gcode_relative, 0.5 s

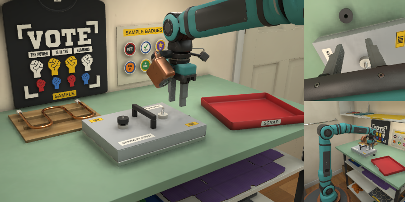R 693 -24 87, 0 0 -100, -100 0 0, 43. Camera -69 590 432, 78 -53 -34, -56 -83 2

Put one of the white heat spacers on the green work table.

G91 G1 X-9.6 Y47.1 Z10.7 A0.2 B0.0 C-16.4 S42.9
